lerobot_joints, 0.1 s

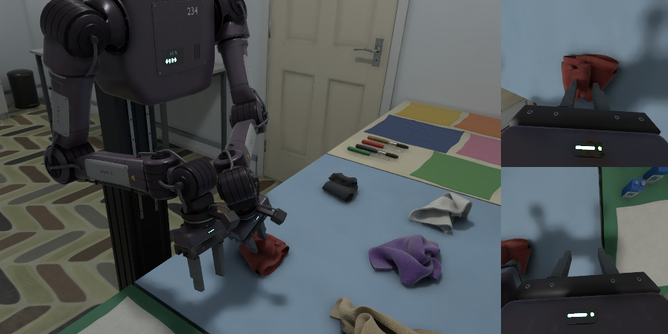R joints -15 6 -5 117 2 -90 6, 412 -226 862, 21 -6 -98, -1 -100 5, 51. L joints 24 -6 -62 73 16 -112 41, 397 -42 834, -1 41 -91, -1 -91 -41, 29. Torso joints 805. Base. Camera 853 -688 1425, -53 72 -45, 80 60 2
{"right_j1.pos": -14.9, "right_j2.pos": 6.2, "right_j3.pos": -5.1, "right_j4.pos": 117.3, "right_j5.pos": 1.6, "right_j6.pos": -90.4, "right_j7.pos": 5.8, "right_grip.pos": 46, "left_j1.pos": 24.1, "left_j2.pos": -6.4, "left_j3.pos": -62.2, "left_j4.pos": 72.7, "left_j5.pos": 16.4, "left_j6.pos": -111.7, "left_j7.pos": 40.6, "left_grip.pos": 27, "t1.pos": 805.2, "forward.pos": 0.0, "left.pos": 0.0, "turn_left.pos": 0.0}

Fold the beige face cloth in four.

{"right_j1.pos": -14.9, "right_j2.pos": 6.4, "right_j3.pos": -5.3, "right_j4.pos": 117.3, "right_j5.pos": 1.6, "right_j6.pos": -90.4, "right_j7.pos": 5.9, "right_grip.pos": 46, "left_j1.pos": 23.4, "left_j2.pos": -3.5, "left_j3.pos": -61.9, "left_j4.pos": 79.7, "left_j5.pos": 17.6, "left_j6.pos": -112.0, "left_j7.pos": 39.6, "left_grip.pos": 31, "t1.pos": 805.7, "forward.pos": -0.1, "left.pos": 0.2, "turn_left.pos": 0.0}
